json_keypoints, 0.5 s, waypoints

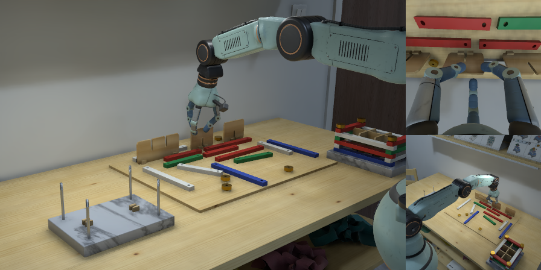R 770 -58 82, 28 -3 -96, 50 86 12, 34, tips 0 -25 147, 22 12 147, -22 12 147. Base. Camera -398 964 514, 72 -64 -28, -66 -75 1
{"arm": {"points": [736.4, -54.2, 197.0, 756.4, -80.6, 78.6, 783.0, -34.5, 84.9], "thumb": [0.0, -24.8, 146.7], "index": [21.6, 12.1, 146.7], "middle": [-21.6, 12.2, 146.7]}, "base": [0.0, 0.0, 0.000]}

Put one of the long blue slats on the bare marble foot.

{"arm": {"points": [734.4, -55.2, 157.5, 754.4, -80.6, 38.8, 780.8, -33.9, 45.5], "thumb": [0.0, -24.9, 146.7], "index": [21.9, 12.2, 146.8], "middle": [-21.9, 12.3, 146.8]}}
